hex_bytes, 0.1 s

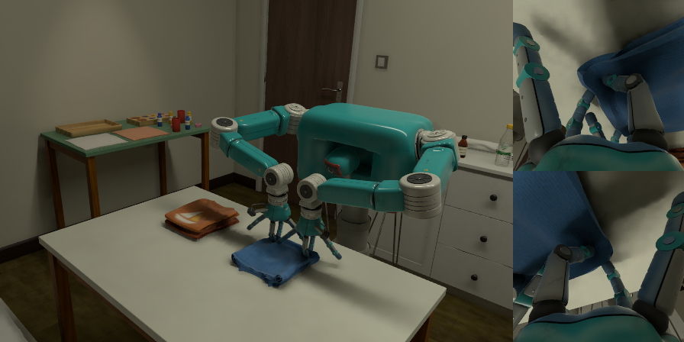R 84 636 1178, 2 100 4, 40 -4 92, 19, tips 0 -16 122, 96 0 109, 0 16 124, -96 0 109. L 178 636 1091, 2 100 5, -41 5 -91, 20, tips 0 17 123, 93 0 112, 0 -16 124, -96 0 109. Base. Camera 655, 1 33 94, 100 -3 0

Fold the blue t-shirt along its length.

8047EB7FC78C800802E9C80081B8088008008008008008008008008008098117FC8888077FCEB28007EC7F780080080080081D7F8800800800800800800
